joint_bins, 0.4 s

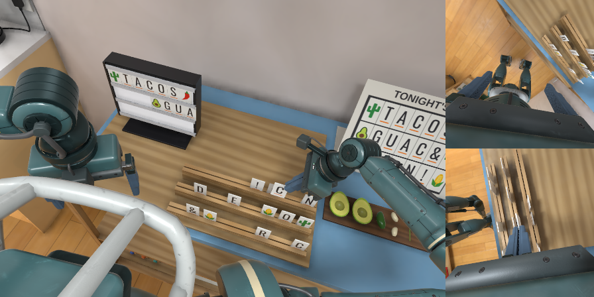R joints 45 113 -50 116 126 -65 -58, 330 -421 188, 23 38 -89, 85 -52 0, 1. L joints 131 15 -83 101 -48 98 -89, 289 -7 380, 0 0 -100, 0 -100 0, 110. Torso joints 419. Base. Camera 15 -124 832, 57 -19 -80, -24 -97 7

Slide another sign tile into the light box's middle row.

125 28 198 74 60 56 175 1 128 128 128 128 128 128 128 255 128 128 128 128
